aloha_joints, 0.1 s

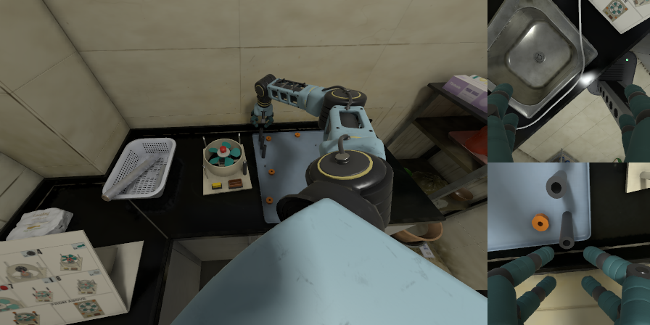R joints 60 74 -70 65 75 -67 -45, 489 -619 117, 17 -21 -96, 78 62 0, 29, tips 19 -23 131, 19 23 131, -19 22 131, -19 -22 131. L joints 91 114 -54 136 -62 115 -62, 231 391 369, 0 0 -100, 0 -100 0, 112, tips 19 66 131, 19 -66 131, -19 -66 131, -19 66 131. Torso joints 709. Base. Head -48 51. Camera 103 -57 638, 42 -46 -78, -74 -67 0
[1.594, 1.987, -0.947, 2.368, -1.082, 2.011, -1.080, 1.00, 0.019, 0.066, 0.131, 0.019, -0.066, 0.131, -0.019, -0.066, 0.131, -0.019, 0.066, 0.131, 1.053, 1.295, -1.225, 1.139, 1.315, -1.171, -0.784, 0.26, 0.019, -0.023, 0.131, 0.019, 0.023, 0.131, -0.019, 0.022, 0.131, -0.019, -0.022, 0.131, 0.709, 0.000, 0.000, 0.000, -0.837, 0.896]

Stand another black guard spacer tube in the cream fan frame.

[1.594, 1.987, -0.947, 2.369, -1.082, 2.012, -1.080, 1.00, 0.019, 0.066, 0.131, 0.019, -0.066, 0.131, -0.019, -0.066, 0.131, -0.019, 0.066, 0.131, 1.043, 1.295, -1.228, 1.141, 1.311, -1.152, -0.783, 0.26, 0.019, -0.023, 0.131, 0.019, 0.023, 0.130, -0.019, 0.022, 0.131, -0.019, -0.021, 0.131, 0.709, 0.000, 0.000, 0.000, -0.837, 0.896]
